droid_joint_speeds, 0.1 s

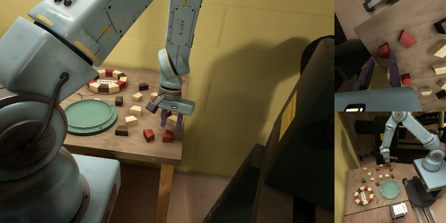R joints 36 49 14 119 -37 30 7, 423 -181 55, -17 4 -98, 21 98 0, 36. Torso joints 480. Camera -157 -213 513, 81 4 -58, 11 -99 8

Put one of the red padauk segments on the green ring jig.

[-0.03, 0.05, -0.04, 0.00, 0.00, -0.07, 0.04, 0.50, -0.001]
